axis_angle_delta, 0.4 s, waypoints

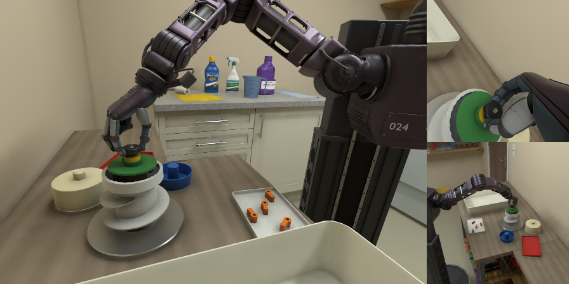R 315 -585 979, -1 0 -100, 73 -68 0, 26, tips 13 20 104, 20 57 106, 6 58 105, -8 35 48, -18 35 43. Base. Camera 679 -360 1139, -93 -16 -34, -18 98 4

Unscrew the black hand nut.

position: -0.1 -0.1 0.0; rotation: 0.01 0.01 1.00 37.0; gripper: 1.1; thumb: 0.0 2.3 -0.7; index: -0.2 -1.3 -0.4; middle: 0.0 -1.1 -0.4; ring: 0.0 0.1 -0.1; little: 0.0 0.0 0.0
base: 0.0 0.0 0.0
